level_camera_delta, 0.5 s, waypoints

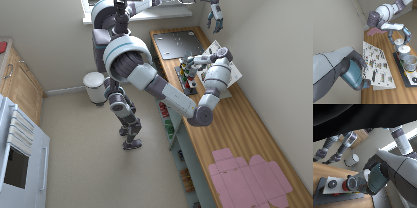R 351 931 975, -9 93 35, -96 -17 21, 51, tips 22 21 153, 29 91 155, 6 93 155. L 485 781 1257, 0 100 0, -55 1 84, 46, tips 22 -25 153, 30 -91 155, 6 -91 154. Base. Camera 2012, 6 83 56, 100 -7 0

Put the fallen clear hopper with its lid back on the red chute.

R500502500499500500511t500493500i500508500m500507500 L500501500500500500499t500500500 B500500500
